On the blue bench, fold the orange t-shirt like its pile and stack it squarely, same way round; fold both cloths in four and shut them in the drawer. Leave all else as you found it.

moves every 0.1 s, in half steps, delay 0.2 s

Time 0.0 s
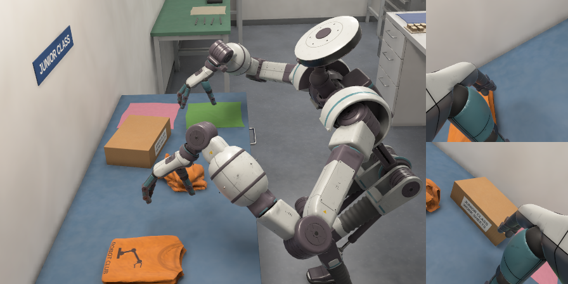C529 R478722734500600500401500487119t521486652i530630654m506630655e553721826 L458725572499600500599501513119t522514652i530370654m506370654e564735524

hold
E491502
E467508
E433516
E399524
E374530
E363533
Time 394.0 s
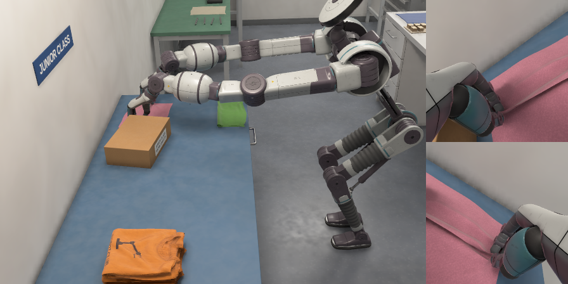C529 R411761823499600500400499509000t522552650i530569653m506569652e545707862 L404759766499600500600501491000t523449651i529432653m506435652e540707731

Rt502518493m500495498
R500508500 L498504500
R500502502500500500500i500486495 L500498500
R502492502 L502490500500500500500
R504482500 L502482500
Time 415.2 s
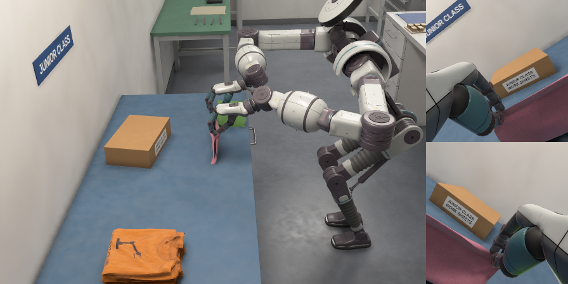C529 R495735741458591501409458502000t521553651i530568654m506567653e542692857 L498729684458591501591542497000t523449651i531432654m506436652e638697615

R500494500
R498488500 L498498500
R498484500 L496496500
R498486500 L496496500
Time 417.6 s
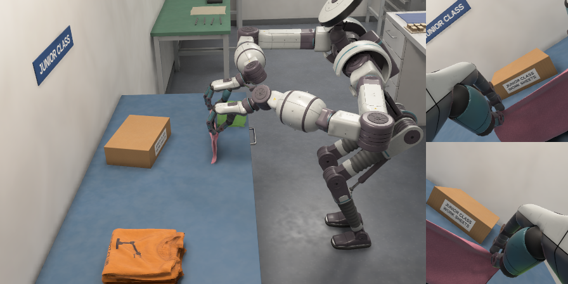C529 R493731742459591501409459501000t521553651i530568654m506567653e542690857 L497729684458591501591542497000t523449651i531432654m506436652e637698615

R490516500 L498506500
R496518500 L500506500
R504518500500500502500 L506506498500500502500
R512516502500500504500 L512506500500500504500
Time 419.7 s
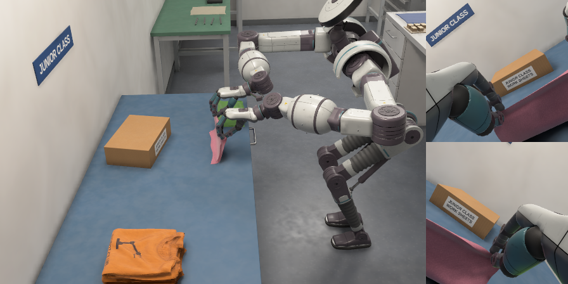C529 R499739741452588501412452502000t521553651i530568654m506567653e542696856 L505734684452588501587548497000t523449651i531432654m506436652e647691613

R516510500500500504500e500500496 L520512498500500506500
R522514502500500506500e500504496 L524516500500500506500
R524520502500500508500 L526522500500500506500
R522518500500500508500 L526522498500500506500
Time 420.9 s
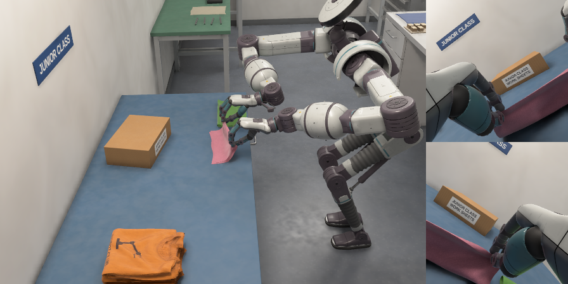C529 R509748741441581501419441501000t521552651i530568654m506567653e542701852 L517745684441581501581559498000t523449651i531432654m506436652e656683613

R516522500500500504500 L516528498500500504500
R514522500500500506500 L516528498500498504500
R514520500 L514526498500498504500
R512518500502500504500 L512524498500500504500
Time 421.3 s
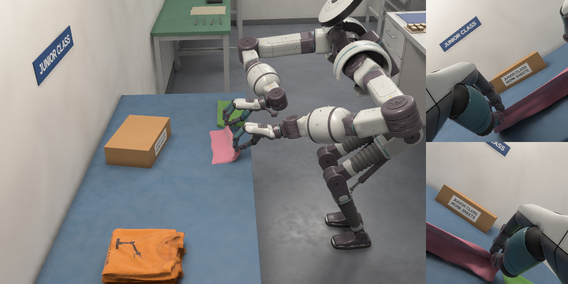C529 R513752741439579501421439502000t521552651i530568654m506567653e542704850 L521750684438578502578562498000t523449651i531432654m506436652e657683613

R508514502 L508518498
R504510502500500502500 L506514498
hold
R500502502
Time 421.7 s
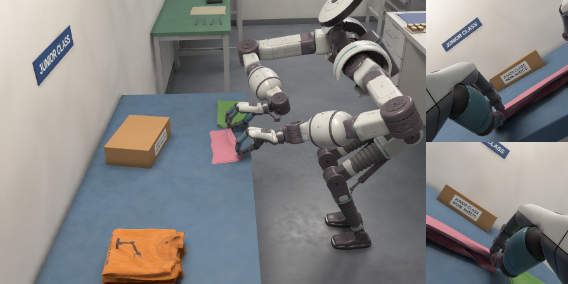C529 R515756741436577501423436501000t521552651i530568653m506567653e543707849 L523755684436577502577564498000t523449651i531432654m506436652e657683613

hold
hold
R496496500t502515494i499489496m500498499 L496496498t501485494i498512496m501500500
R494492500t501497499i500504499m500510501 L494494498t499502499i499498499m500488502
R494492502t500477502i500517501m500518502 L494492498t499522502i499484501m500475503
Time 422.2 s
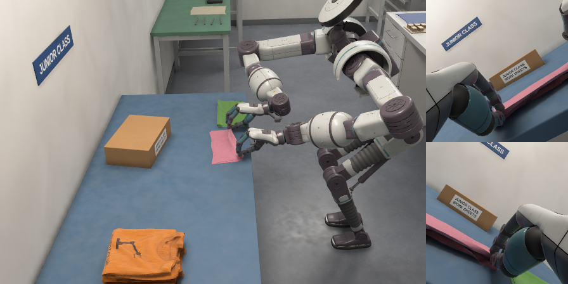C529 R516757741436577501423436502000t521552651i530568653m506567653e543707849 L523756684436577502577564498000t523449651i531432654m506436652e657683613

R498494502t500471502i500524501m500523501 L498494498t499529502i500477500m500478501
R500494500t500473502i500522501m500518501 L502494500t499526502i500477501m500485501
R502494498t500487500i500512500e498490496 L504494500t499513500i500488500m500491500
R504494500t500495500i500504500 L504496500t500507500
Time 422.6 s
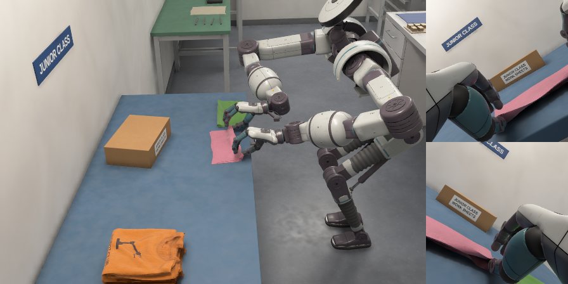C529 R515755741436577501423436502027t522535653i530582654m506583654e543706849 L523755684436577501577564498028t522465653i530418655m506416654e657683613

R506496500 L506498500t500505500
R508496500 L508496500
R512494500500500498500 L512494500t500503500
R514492500 L512494500500500498500
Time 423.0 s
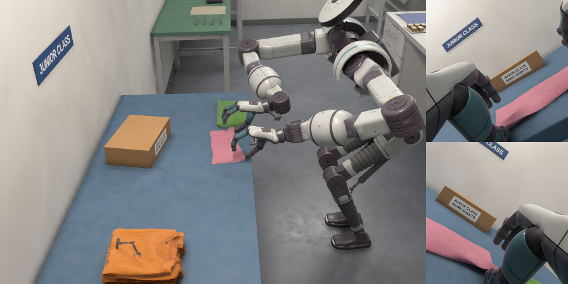C529 R516754741436577501423436502051t521522653i530594654m506593654e542705849 L524753684436577501577564498050t521477653i530407654m506407654e658682613

R512492500500500496500 L512494500500500496500t500499500
R512490498500500496500 L510488500500500496500
R510484500500500494500 L510484500500500496500
R510478500500500494500e498484502 L510478502500500494500t500499500
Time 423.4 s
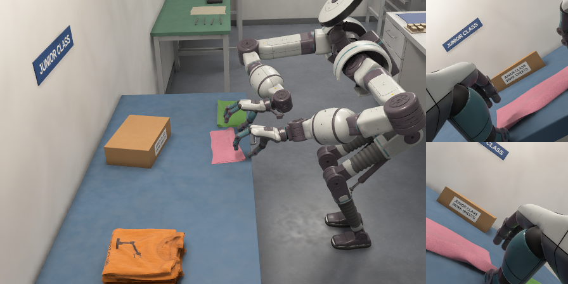C529 R519753741438578501422438502051t521522653i530594654m506593654e542705849 L526752683437578501578563498052t521479653i530407654m506407654e661679613

R510474500500500492500 L512472500500500492500
R512470500500500492500 L512470500500500490500
R512470500500500492500 L512470500500500490500
R508480500500500494500 L508480500
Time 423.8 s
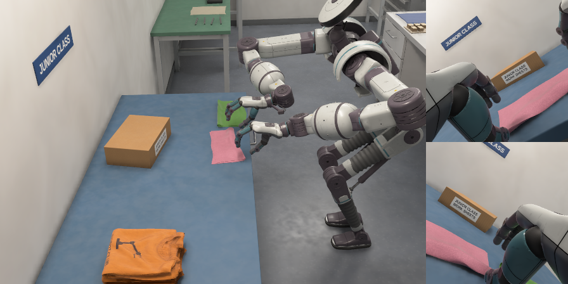C529 R521749741441581501419441502051t521522653i530594654m506593654e542703849 L528748683440580501580560498051t521478653i530407654m506407654e663675613

R502492500 Le510502500
hold
L498500500
B499500500
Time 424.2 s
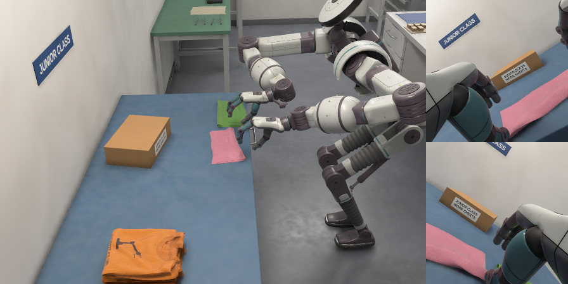C529 R522745741444583501417444502051t521522653i530594654m506593654e542702850 L530744684444583501583556498051t521478653i530407654m506407654e666672614

B493504500
B482511500
B468518500
B457524500
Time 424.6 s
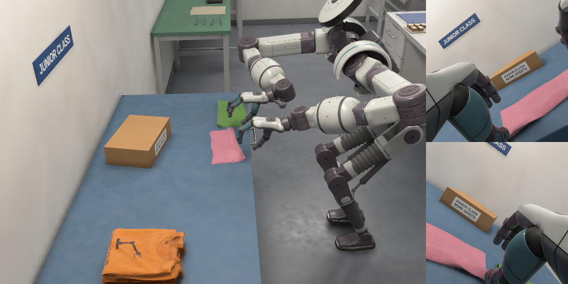C529 R523745741444583500417444502051t521522653i530594654m506593654e543702849 L531744683444583501583556498051t521478653i530407654m506407654e667672613

B450528500
B448530500
B450529499
B455526499
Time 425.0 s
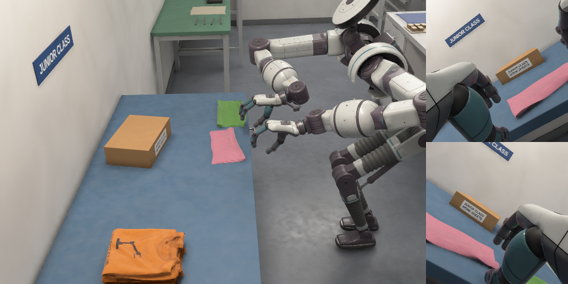C529 R542745729444583501417444502051t521522653i530594654m506593654e565702836 L550744672444583501583556498051t521478653i530407654m506407654e689672601

B464521500
B476514500
B490506500
hold
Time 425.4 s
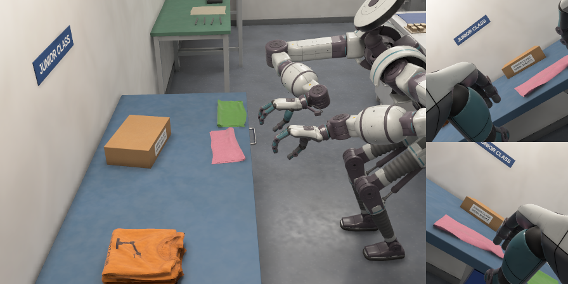C529 R560744718444583501417444502051t521522653i530594654m506593654e581702827 L568744661443582501582557498051t521478653i530407654m506407654e704672591

hold
hold
hold
hold
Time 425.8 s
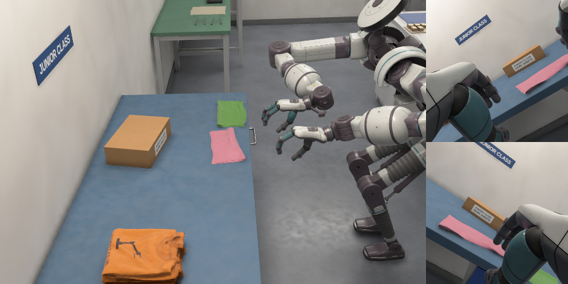C529 R560745719444583501417444502051t521522653i530594654m506593654e581702827 L568744661444583501583556498051t521478653i530407654m506407654e704672591

hold
hold
hold
hold
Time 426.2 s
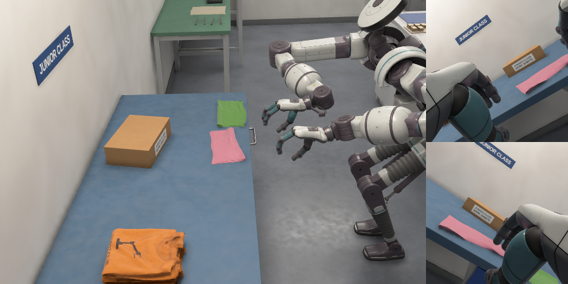C529 R561745718444583501417444502051t521522653i530594654m506593654e581702827 L569744661444583501583556498051t521478653i530407654m506407654e704672591

hold
R500496500e504524504 L500496500
R500484498e518580512 L500484500e500482500
R500470500e536616512 L500468500e500466500
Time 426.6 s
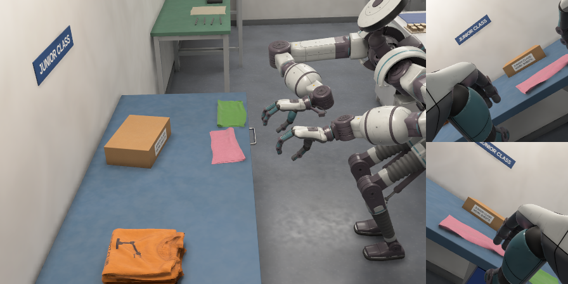C529 R561745718444583501417444502051t521522653i530594654m506593654e581702827 L569744661444583501583556498051t521478653i530407654m506407654e704672591

R500456502e548616506 L500454500e500454500
R500446500e556606495 L500444500500500502500e502452500
R500444500e558588487 L500444500e504452500
R500454498500500504500e552560486 L500452500e502458500
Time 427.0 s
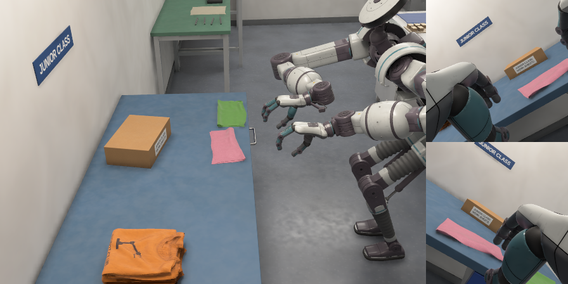C529 R561737718445584501416445502051t521522653i530594654m506593654e590726828 L569736661444583501583556498051t521478653i530407654m506407654e705664591

R500460498e550546484 L500460500e500460500
R500460500e556548477 L500458500e502460500
R500460500e564552473 L500458500e502462500
R502464498e576558465 L500462500e500464498
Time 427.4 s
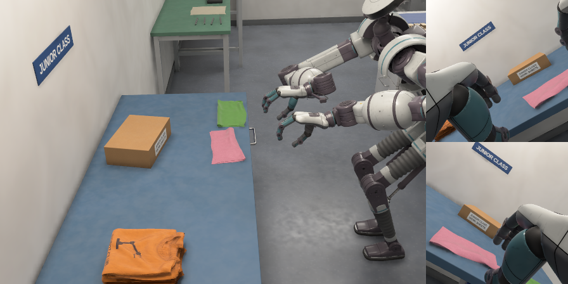C529 R561727718444583501417444502051t521522653i530594654m506593654e598735825 L569727661443582501582557498051t521478653i530407654m506407654e705657591

R502474498e590562461 L500472500500500498500e496468498
R502490498500500500500e592572455 L500490500e494480498
R500502500e564556467
R500506500500500502500e526530486
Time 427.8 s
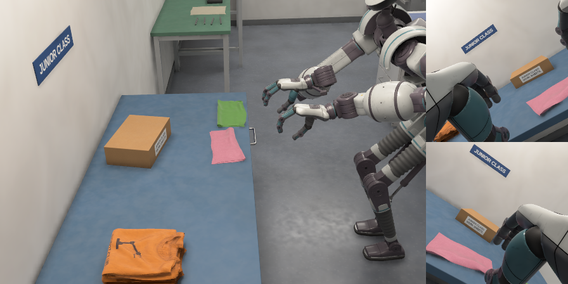C529 R561719718445583501417445502051t521522653i530594654m506593654e618750815 L569718661444583501583556498051t521478653i530407654m506407654e705648591

hold
hold
R506512512500500504500
R512528528500500508500
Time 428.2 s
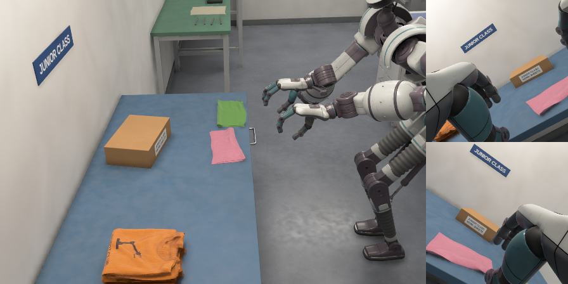C529 R561720718445583501417445502051t521522653i530594654m506593654e621753813 L569719661444583501583556498051t521478653i530407654m506407654e704648591

R520548548500500512500
R525560560500500514500e545528596
R525568566500500516500e549526608
R521568566500500516500e553522607
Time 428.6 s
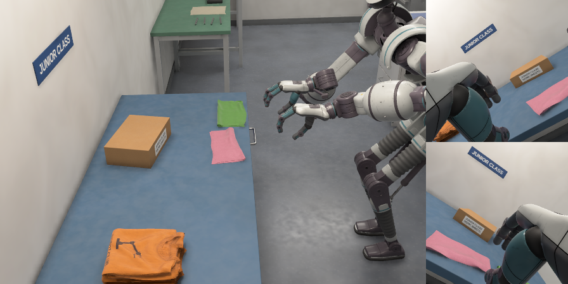C529 R563725723440580501420440502051t521522653i530594654m506593654e626757821 L569719660444583501583556498051t521478653i530407654m506407654e705648591

R519572564500500516500e557518603
R515572564500500516500e557510599
R511576564500500516500e557506595
R505574564500500516500e555500589
